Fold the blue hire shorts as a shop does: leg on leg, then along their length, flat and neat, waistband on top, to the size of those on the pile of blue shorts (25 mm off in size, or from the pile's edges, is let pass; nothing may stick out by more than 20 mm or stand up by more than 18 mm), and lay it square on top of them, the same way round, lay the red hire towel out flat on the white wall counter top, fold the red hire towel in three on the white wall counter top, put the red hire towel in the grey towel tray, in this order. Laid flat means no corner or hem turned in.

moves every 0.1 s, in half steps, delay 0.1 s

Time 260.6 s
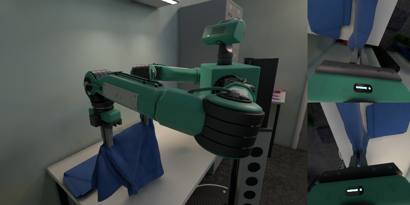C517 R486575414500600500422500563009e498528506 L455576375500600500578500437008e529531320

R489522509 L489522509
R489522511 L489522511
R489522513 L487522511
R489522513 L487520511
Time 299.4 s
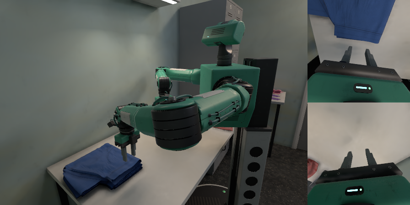C517 R514599501500600500405500467043e516540593 L466615413500600500563500578042e508537334

R518496514500482500500 L532500477
R513496511500488500500 L524500481
R509496507500494500500 L515500490
hold
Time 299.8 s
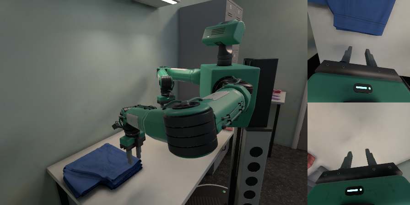C517 R517598504500600500410500456043e519540596 L472616408500600500563500578042e514538329

hold
hold
R502496500e498490498 L502492502e496488504
R502482500e498478498 L502480500e496476504
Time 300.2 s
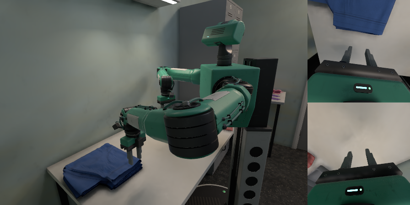C517 R517598504500600500410500456043e519540597 L472616408500600500563500578042e515538328

R502466502e500466500 L502464502e496466504
R502454502e500458500 L502452502e496458502
R502446502e500452500 L502444502e498454502
R502446500e500452500 L502446500e498452502
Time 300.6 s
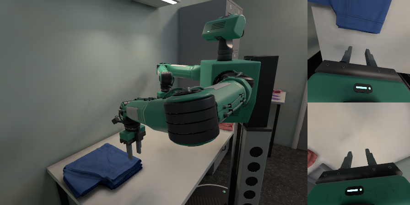C517 R517588504500600500410500456043e519530597 L472606408500600500563500578042e515529328

R504452500e500458500 L502452500e496456502
R502460502e500460500 L502458502e496458502
R502472502e500468500 L502472502e494464505
hold
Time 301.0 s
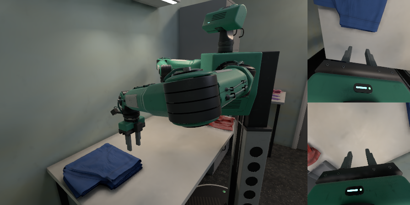C517 R517580504500600500410500456043e519523597 L472598408500600500563500578042e515521328

hold
L502498500
hold
hold
